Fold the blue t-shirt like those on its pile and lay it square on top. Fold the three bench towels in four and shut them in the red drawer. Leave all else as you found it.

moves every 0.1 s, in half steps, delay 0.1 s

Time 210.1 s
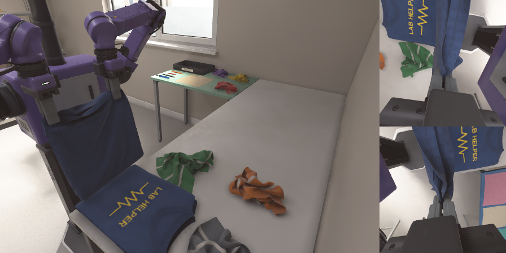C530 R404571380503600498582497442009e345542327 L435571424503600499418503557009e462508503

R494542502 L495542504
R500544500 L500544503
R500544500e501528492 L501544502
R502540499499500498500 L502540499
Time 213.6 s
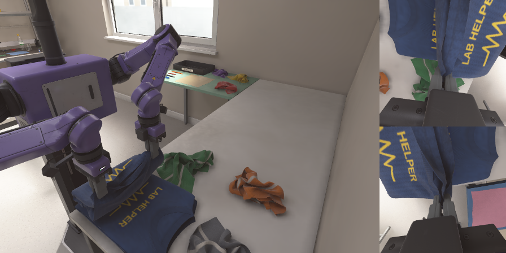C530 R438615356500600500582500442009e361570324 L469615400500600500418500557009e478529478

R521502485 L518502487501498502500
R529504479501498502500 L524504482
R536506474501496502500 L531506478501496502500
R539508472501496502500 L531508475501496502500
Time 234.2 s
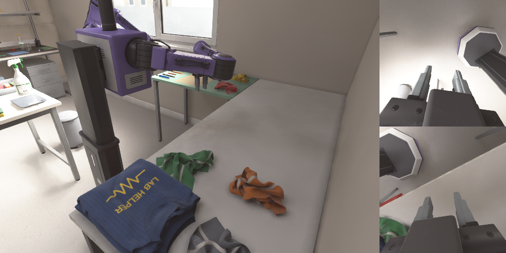C530 R518606541500600500581500559045e533552458 L436606610500600501493501400044e368502612

R504502499 B500500461
B500500455
L498498496 B500500449
B500500443
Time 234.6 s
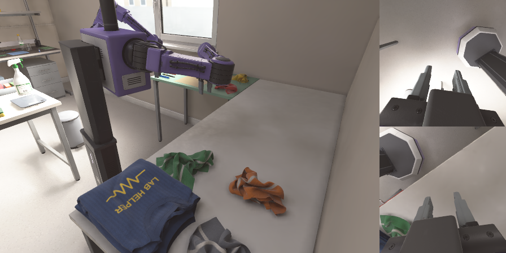C530 R524606526500600500587500548045e527552442 L451606606500600500480501402044e383502616

B500500437
L503500500 B500500432
R501500498 B500500427
B500500423
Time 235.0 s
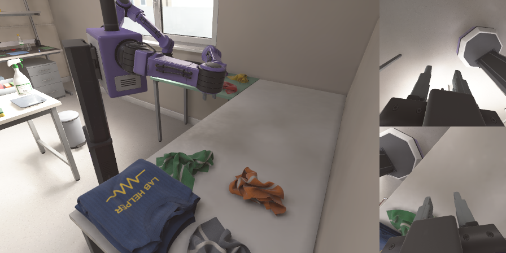C530 R527607499500600500596500528045e514552420 L474607593500600500459500409044e407502618

B500500420
B500500417
R498500499500502500500 B500500414
L500500500 B500500412
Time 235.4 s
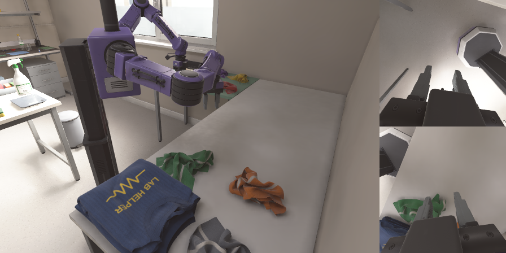C530 R525606474500600500600500507045e493552396 L492606576500600500441500419044e435502614

B500500412
B500500412
B500500412
R500498500 B500500412
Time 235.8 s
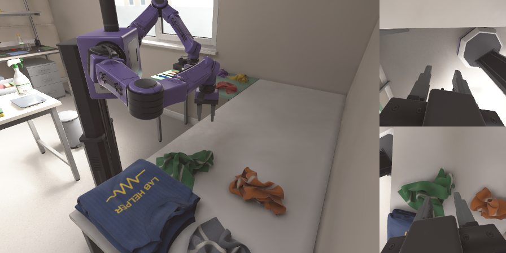C530 R515606444500600500598500481045e464552377 L509606552500600500422500437044e464502603

B500500414
B500500416
B500500419
B500500422
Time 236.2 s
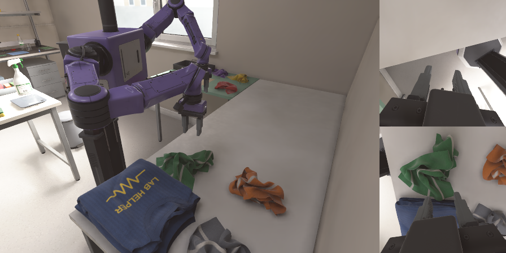C530 R499606419500600500591500458045e433552366 L520606525500600500409500458044e488502585

B500500427
B500500432
R501500502 B500500437
B500500442
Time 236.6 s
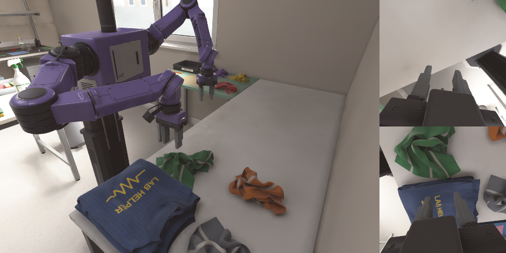C530 R482606402500600500580500441045e407552363 L523606502500600500403500476044e504502567

B500500448
L499500503 B500500455
B500500461
R501500502500498500500 B500500468
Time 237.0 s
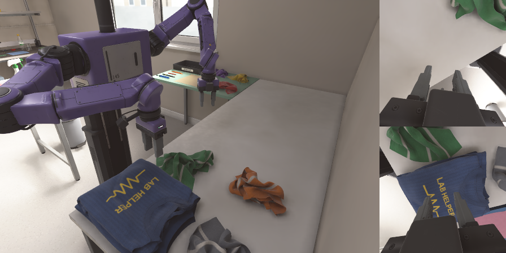C530 R467606392500600500571500429045e389552364 L522607484501600500400501491044e513502553

B500500475
L501500502 B500500483
R502498503 B500500491
hold
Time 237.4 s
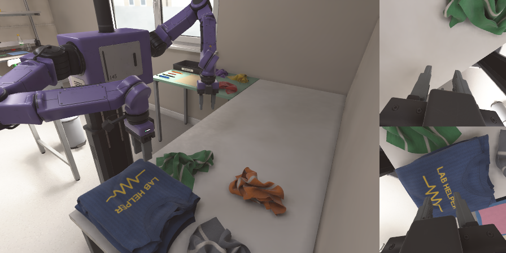C530 R462606389501600500568500427045e381552365 L521607479501600500400501496044e515502547

R501498502
R500500500
hold
hold
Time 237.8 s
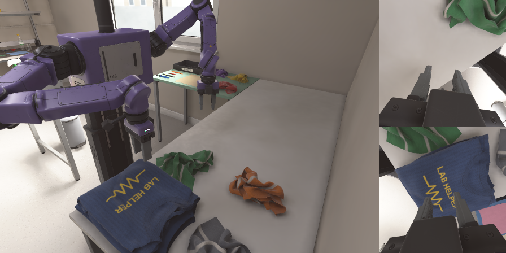C530 R463606389500600500568500427045e382552365 L522607480500600500400500495044e515502547

E500505
E500519
E500533
E500534
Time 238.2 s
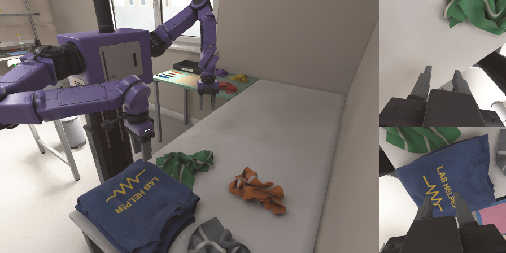C530 R463606389500600500568500427045e382552365 L522607480500600500400500495044e515502547

hold
hold
hold
hold
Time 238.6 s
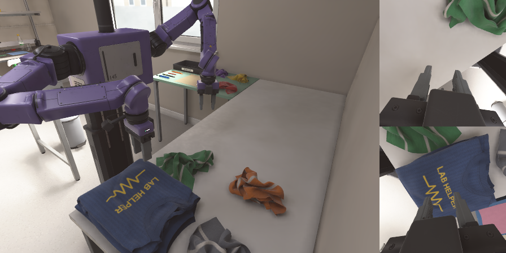C530 R463606389500600500568500427045e382552365 L522607480501600500400500495044e515502547

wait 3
R505500504500494500500 L496500498500502500500
R512500506500488500500 L492500496
R523500510500480500500 L484500492500506500500
R533500513500472500500 L479502489500506500500
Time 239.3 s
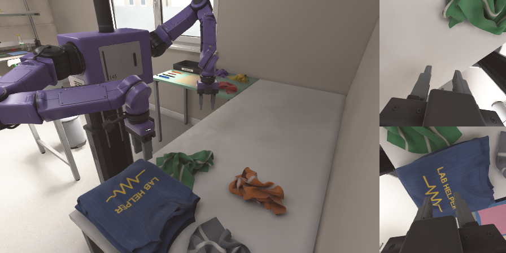C530 R464606390500600500571500430045e384553365 L521607479501600500400501496044e515502547

R539502515500466500500 L473504485500508500500
R542504518500460500500 L471504482500510500500
R543506520500458500500e547518509 L468506482500512500500
R543508520500456500500 L468506482500512500500
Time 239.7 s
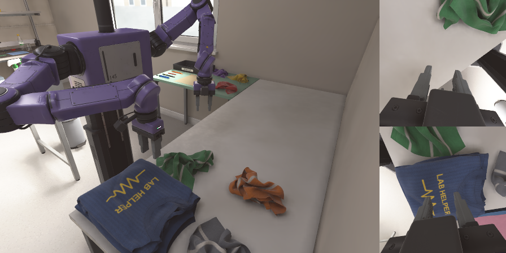C530 R471607393500600500585500447045e392554366 L516607476501600500400501502044e515501542

R543510520499456498500 L468508482500510500500
R542510518499456498500 L467510480498510501500
R541510517499458498500 L467512480498510501500e505506474
R539512515500458500500 L467512480500512500500e504506472
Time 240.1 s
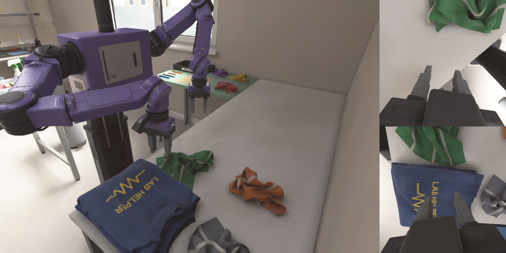C530 R478608396500600500596500472045e400557369 L510609473501600500400501508044e516500537

R538514516500456500500 L467512480500512500500
R535514516500456500500e536524517 L467514480500512500500
R533514513499456498500 L467516480501510502500
R531516511499458498500 L467516480500510500500
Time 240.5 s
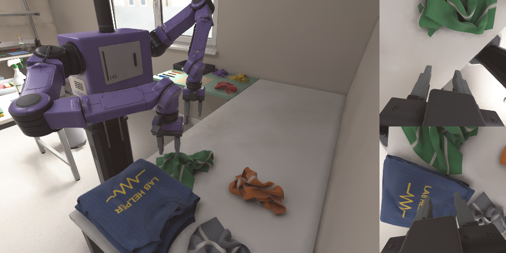C530 R485611399499600500600501499045e407561371 L504611469501600500401501516044e516501531

R530518512500458500500 L466516479500510500500
R530520512500456500500 L466518479498512501500
R527520512502456499500e523522517 L466518479498512501500
R525520509500456497500e521524517 L467520480498512501500
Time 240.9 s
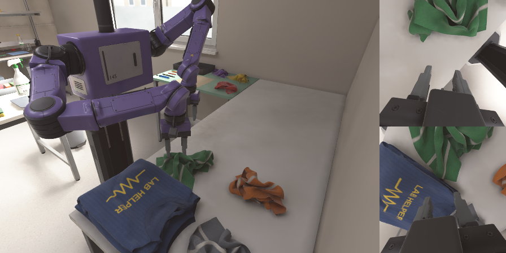C530 R490614401499600500597501526045e412563374 L498614466500600500403500522044e515502523

R523520507499458498500e518524517 L466518479500510500500
R521520507499458498500e518520517 L466520479500510500500
R519520505500458500500e515518516 L467520477500510500500
R516522505500456500500e514518515 L466522479500512500500
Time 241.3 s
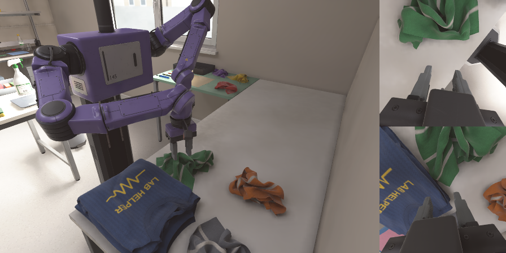C530 R495618403500600500585500553045e415567377 L492618461500600500404500529044e514503516

R515522503500456500500e511518514 L466522479500512500500
R512524506500456500500e507518512 L466524479500512500500
R512524503499458498500e507518512 L467524477498512501500
R511528501499456498500e505520514 L466528479498512501500
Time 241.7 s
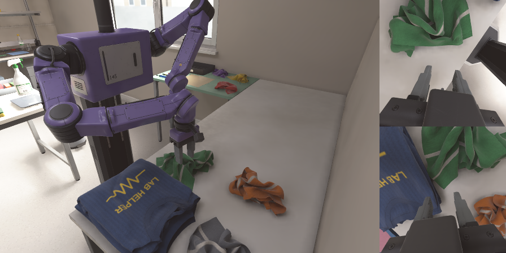C530 R497622403500600500570500572045e417570380 L486622458500600500407500536044e513506507

R511532501500456500500e507522515 L467532477498512501500
R508534501500456500500 L464536477500512500500
R508540501500458500500 L466542476500514500500
R508542501500458500500 L465544474500514500500e488538451
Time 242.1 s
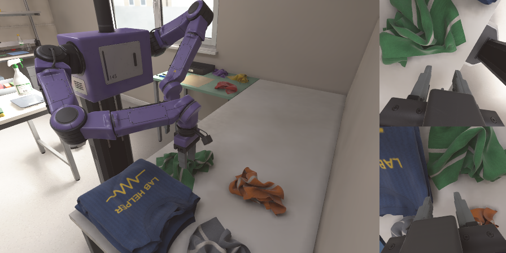C530 R499629404500600500545500589045e418574382 L480629453500600500410500544044e511511499

R508544501500456500500 L463548475500514500500e488542451
R506546501499456498500 L464548477500512500500
R506548501499456498500 L466550476500512500500
R504550502499458498500e501526517 L466552476498512501500
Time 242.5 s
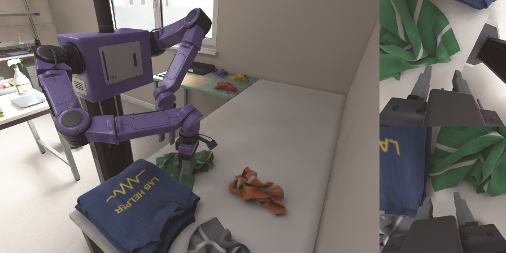C530 R500636404500600500522500597045e419577385 L474637449500600500413500550044e508518490

R503548500500460500500e501524517 L469550476498512501500
R503542500502466499500e501520514 L471544479498510501500
R503532500500472500500e500512510 L478534484499508498500
R500524500500480500500 L484524489499506498500
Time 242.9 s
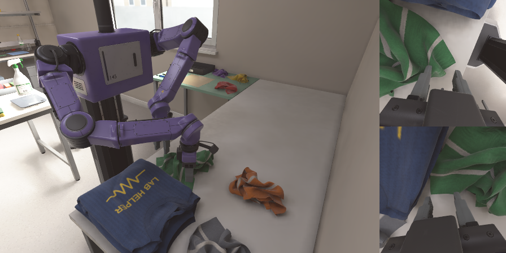C530 R501644404500600500499500600045e419581388 L469645445499600500417499556044e504526483

L491514495
R500506500 L496506498500502500500
hold
hold
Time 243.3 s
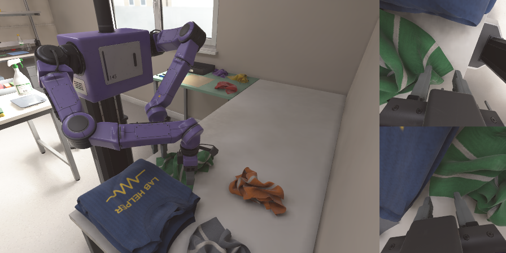C530 R501647404500600500492500600045e419582388 L467648444500600500418500558044e503527482

hold
R500502500 L499502498500504500500
R500506500 L497504500500508500497
R502510499 L494508499500514500500
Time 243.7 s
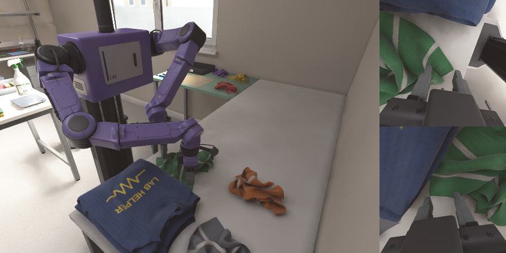C530 R501647404500600500492500600045e419582388 L467648444500600500420500560041e503528482

R502514499 L493510498500518500500
R503516498 L492514499500522500500
R500520497 L490516497500526500500
R502520496 L492516499500528500500e503522498
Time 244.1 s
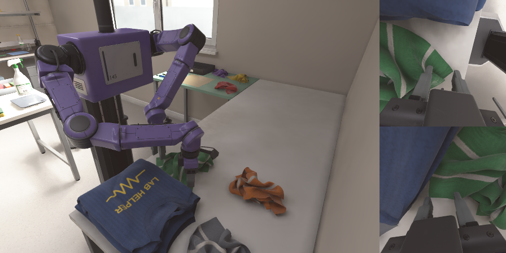C530 R501650403500600500492500600045e420582389 L465651444500600500430500571041e503530481

R502520499 L493516498500530500497
R502518499 L494516499500526500500
R500516500 L497516500500524500500
R500516500 L498514501
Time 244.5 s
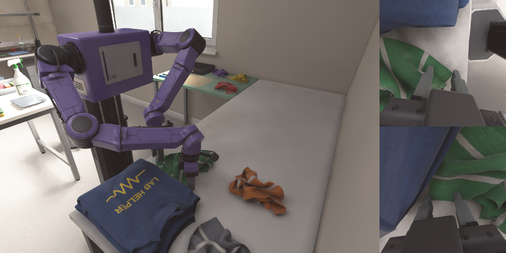C530 R502654403500600500492500600045e420583390 L464654443500600500442500581038e503534480

R500516500e499510508 L500514500
R500514500 L500512500
R500510500 L500512500
R500506500 L500508500
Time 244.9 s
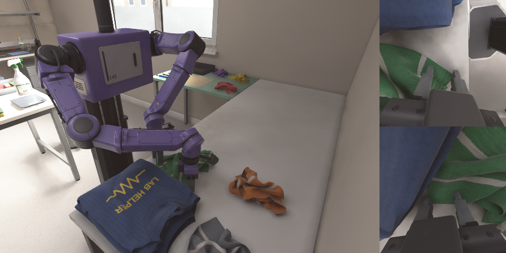C530 R502656403500600500492500600045e420584391 L464656443500600500443500582038e503536480

R500506500 L500506500
hold
R500502500500500500497
R500502500500500500496
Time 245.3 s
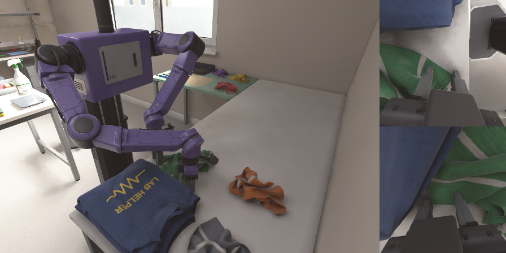C530 R502656403500600500492500600042e420584392 L464656443501600500443500582038e502536479

hold
R500502500500500500503
hold
hold
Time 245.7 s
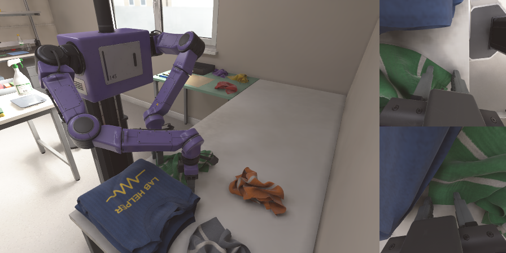C530 R502656403500600500492500600044e420584392 L464656443501600500443500582038e502536479

R500502503500500500494 L502504499500500503493
R499502506500500500490 L503504498500500503490
R501502507500500500490 L504504495
R501502507500500500490 L504504495500500500492
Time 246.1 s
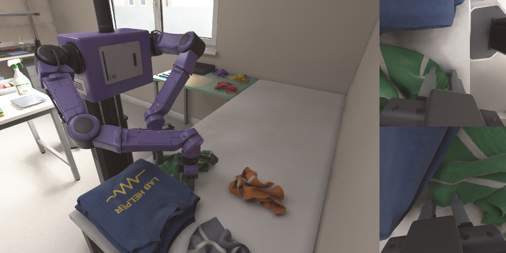C530 R502656404500600500492500600034e420585392 L465656443500600500443500582028e503536480

R499502508500500500490 L505504494
R499502508500500500494 L505504494500500500495
R499502508 L505504494
R501502507500500500494 L505504494501500502495
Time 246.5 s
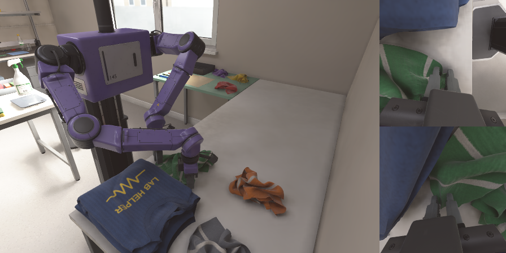C530 R501656405500600500492500600018e420585392 L465656442500600500443501582015e503536480

R501502507 L505504494
R501502507500500500496 L506504495501500502497
R499502508 L506504495500500500500
R499502508 L505504494
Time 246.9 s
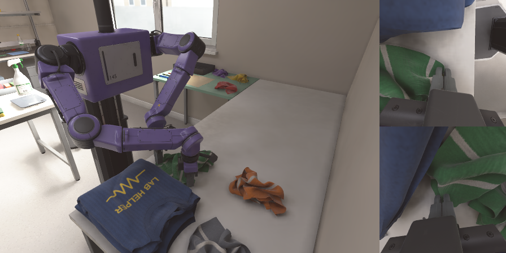C530 R501656407500600500492500600005e420585392 L466656441500600500443500582005e503537480

hold
hold
hold
R501502502500500500495
hold
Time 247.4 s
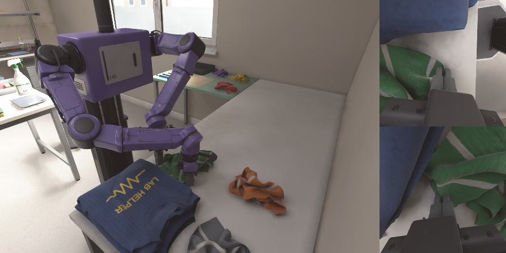C530 R501656408500600500492500600005e420585392 L466656440500600500443500582005e503537480

hold
hold
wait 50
R502492499 L503494500
R501482502500504500500 L504482505
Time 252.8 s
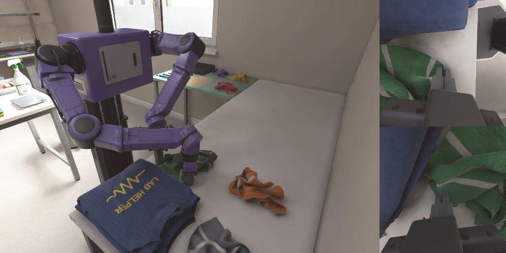C530 R501656408500600500492500600003e420585392 L466656440500600500443500582005e503537480

R502464503500508500500e498494494 L508466507500500500495e515474516
R503450508500510500500e499490493 L509450511
R503438510501514502500e503484490 L512438516
R503432513501518502500e505478486 L516432521500498500500
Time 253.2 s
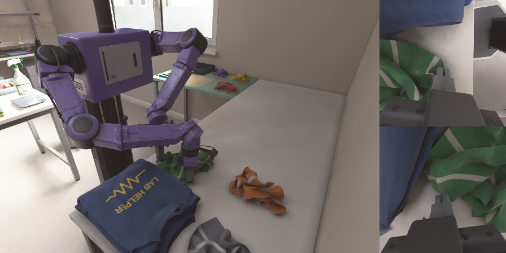C530 R502647409500600500499500600003e420583390 L468647442500600500443500582002e506530483

R503432513501526502500e505478486 L521432524500494500500
R504432515500530500500e507476487 L526434528500492500500
R502436516500534500500e510476490 L532436531501490502500
R503436518500534500500e511474491 L536438533501490502500
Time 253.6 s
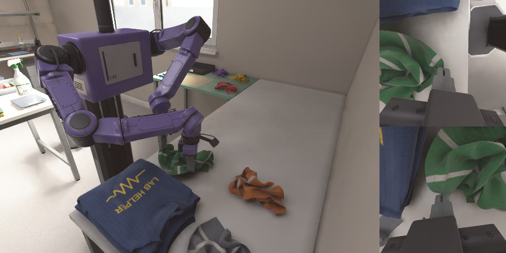C530 R502635412500600500518500598002e422579388 L473635447500600500439500579002e510520491

R503438518500536500500e512474493 L540440535501490502500
R505440519500536500500 L542440538500490500500
R502442519500536500500 L543442540502490499500
R500442520501536502500 L545442538502490499500
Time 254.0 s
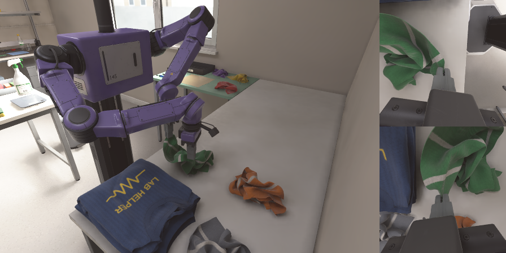C530 R503625414501600500536500593002e424574386 L480625453500600499435500576002e514511503

R499442518501536502500e512468493 L544444537502490499500
R498444517501536502500e511470494 L544444534500490500500
R497446515500536500500e509470493 L541446534500490500500
R497446515500538500500e508464491 L540446529500492500500
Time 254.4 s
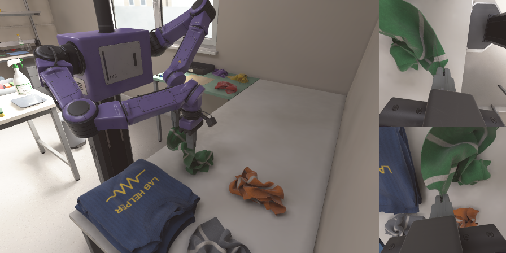C530 R503615418500600500556500583002e425568385 L488615460500600499430500572002e516505517

R494446515500540500500e507462489 L540446529502492499500
R492446516500542500500e508460491 L539448528503492500500
R491448517500544500500e505460491 L541450527503492500500
R491448517501544502500e507458492 L541450527500494500500
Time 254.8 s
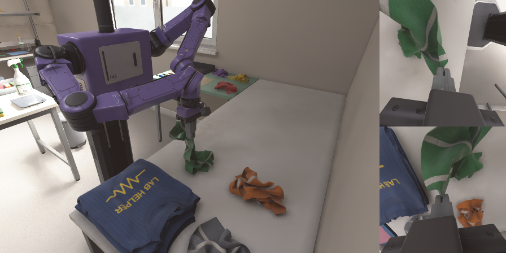C530 R501605420501600500575500566002e427561383 L495605465500600500427500568002e516502530

R488450517501544502500 L541450527500494500500
R488450517501542502500 L541450527500494500500
R486450518500542500500 L540450525502492499500
R485450517500542500500 L538450523502492499500e492498555
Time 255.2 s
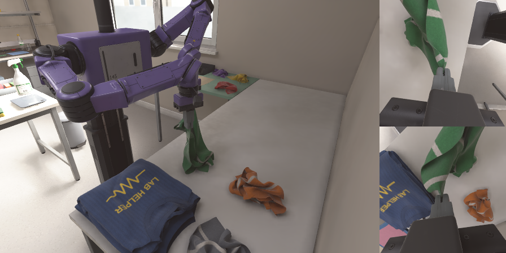C530 R499596424500600500590500544002e427553382 L502596469500600499424500565002e515500542

R485450517500544500500 L537450522502492499500
R485450517501542502500e499454496 L537450522
R487450515501542502500e499456496 L536450520500494500500
R485450514500542500500e497456500 L533450520500494500500
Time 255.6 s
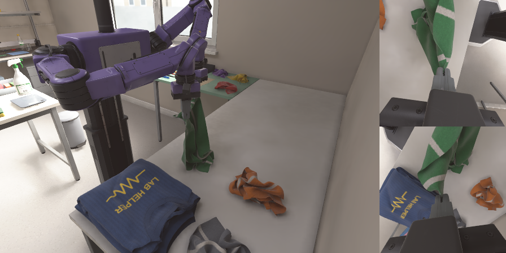C530 R497588426500600500598500519002e427544381 L509587473500600499422500563002e513500551

R484448512500544500500 L530450520500494500500
R481448512500544500500 L528450519502496499500
R481446512501542502500 L526448518
R481448512501542502500 L526446518502498499500
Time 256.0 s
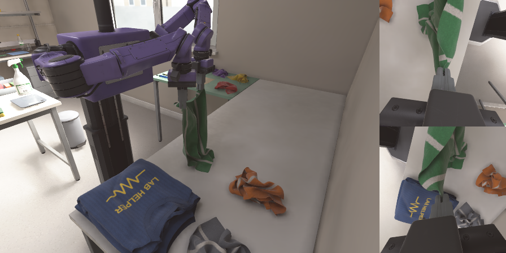C530 R494578429500600500600500492002e426535380 L514578477500600500420500560002e510499557

R483448511500542500500e491450505 L525446516500496500500e487502525
R481448512500542500500e489450506 L525446516e488504524
R483446513500542500500e488450507 L524448514e496510521
R483446513501542502500e487446510 L523448513e502512519
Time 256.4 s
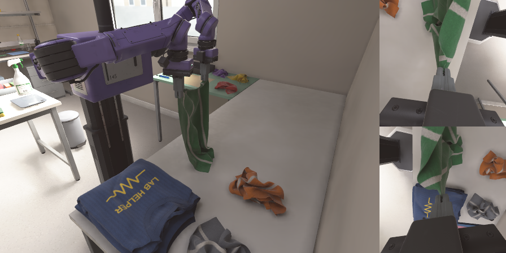C530 R491569431501600500594500466002e424525381 L519569480500600499419500559002e508500562

R484450512500540500500e487450510 L519452511501498502500e507518515
R485458509500534500500e487456510 L516458511e507518512
R488466507500526500500e491466507 L512468509e503512508
R492474506501520502500 L509476505502498499500e501504504
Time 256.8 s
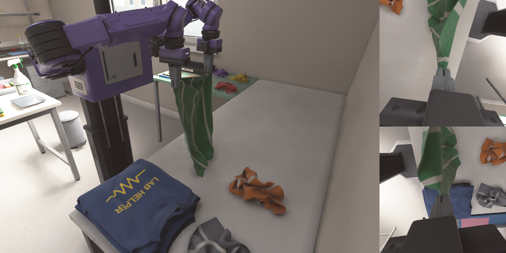C530 R488561433501600500584499446002e421517382 L522561482499600500419500558002e509503565

R495486504 L504486502e498498501
hold
L500498500
hold
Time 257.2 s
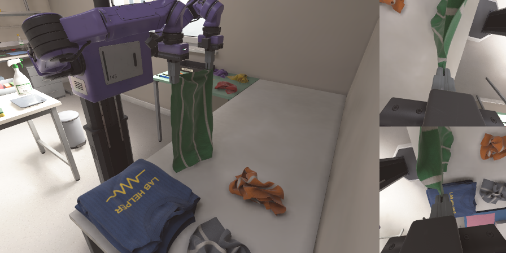C530 R487559433500600500582500442002e421516383 L522559482500600500419500558002e509502565

hold
hold
hold
hold
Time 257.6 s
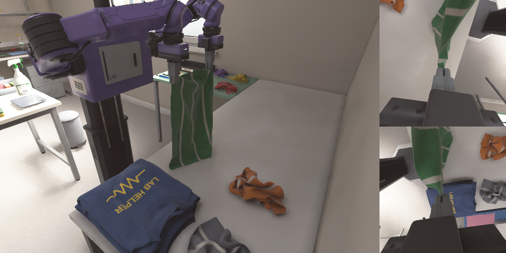C530 R487559433500600500582500442002e421516383 L522559482500600500419500558002e509502565

hold
hold
hold
hold
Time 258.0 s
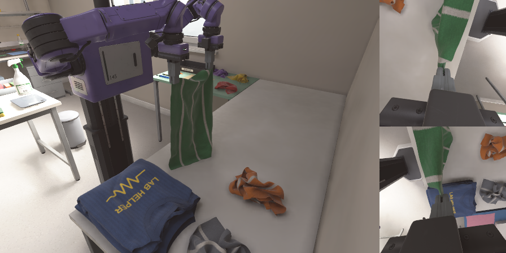C530 R487559433500600500582500442002e421516383 L522559482500600500419500558002e509502565

hold
hold
hold
hold
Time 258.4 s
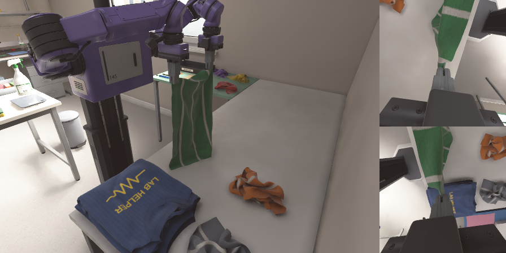C530 R487559433500600500582500442002e421516383 L522559482500600500419500558002e509502565

hold
hold
hold
hold
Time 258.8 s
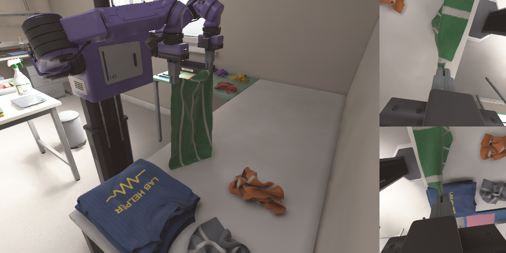C530 R487559433500600500582500442002e421516383 L522559482500600500419500558002e509502565

hold
hold
hold
hold
